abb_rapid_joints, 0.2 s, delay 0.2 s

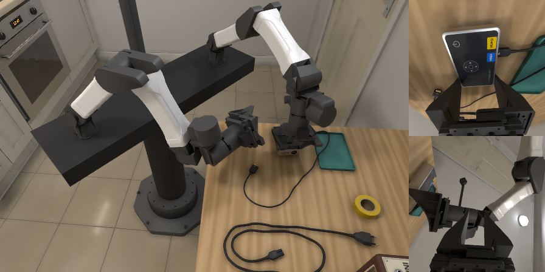R joints 22 47 107 -79 27 76, 451 39 168, 9 99 12, -46 -7 88, 34. L joints 19 56 56 53 84 -21, 541 136 20, 19 -18 -96, 65 76 -1, 70. Camera 780 -448 681, -51 47 -72, 69 72 -2
T_ROB_R: MoveAbsJ [21.6,46.8,106.7,-78.5,27.4,76.3], vmax, fine, tool0;
T_ROB_R: g_MoveTo 33.7;
T_ROB_L: MoveAbsJ [18.5,56.2,56.3,53.5,83.8,-21.2], vmax, fine, tool0;
T_ROB_L: g_MoveTo 69.6;

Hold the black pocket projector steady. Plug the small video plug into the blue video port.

T_ROB_L: MoveAbsJ [18.5,56.1,56.3,53.7,83.8,-21.5], vmax, fine, tool0;
T_ROB_L: g_MoveTo 75.0;
